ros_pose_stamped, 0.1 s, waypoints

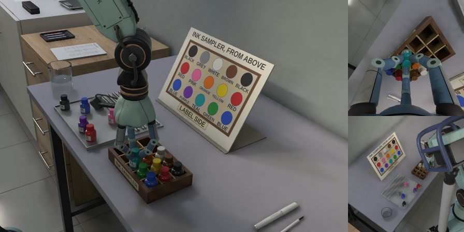R 474 -19 827, 0 0 -100, 73 69 0, 15, tips 0 -14 146, 14 8 146, -14 8 146. Base. Camera 479 -731 1343, 10 86 -51, 100 -9 4
pose: {position: {x: 0.4743, y: -0.0189, z: 0.8269}, orientation: {x: 0.395, y: 0.919, z: -0.001, w: 0.002}}
gripper: {position: 0.0147}
thumb: {thumb_x: 0.0000, thumb_y: -0.0142, thumb_z: 0.1460}
index: {index_x: 0.0138, index_y: 0.0082, index_z: 0.1459}
middle: {middle_x: -0.0138, middle_y: 0.0078, middle_z: 0.1460}
base: {forward: 0.0000, left: 0.0000, turn_left: 0.000}

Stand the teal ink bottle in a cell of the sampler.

pose: {position: {x: 0.4744, y: -0.0190, z: 0.8061}, orientation: {x: 0.395, y: 0.919, z: 0.000, w: 0.003}}
gripper: {position: 0.0009}
thumb: {thumb_x: 0.0000, thumb_y: -0.0027, thumb_z: 0.1400}
index: {index_x: -0.0020, index_y: -0.0002, index_z: 0.1369}
middle: {middle_x: 0.0022, middle_y: -0.0013, middle_z: 0.1369}
base: {forward: -0.0009, left: 0.0000, turn_left: 0.000}
